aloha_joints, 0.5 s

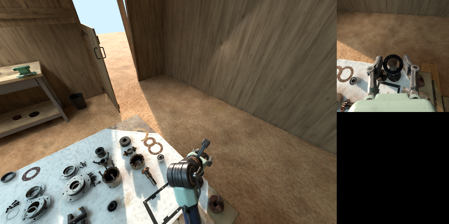R joints 38 19 115 -44 -95 -142, 291 -429 1032, -8 -81 -57, -100 10 0, 53. Torso joints 263. Base. Camera 248 -71 1556, 43 -64 -63, -83 -56 0
[0.658, 0.327, 2.015, -0.770, -1.659, -2.483, 0.55, 0.263, 0.000, 0.000, 0.000]

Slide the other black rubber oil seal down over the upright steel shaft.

[0.659, 0.218, 1.898, -0.768, -1.495, -2.326, 0.54, 0.263, 0.000, 0.000, 0.000]
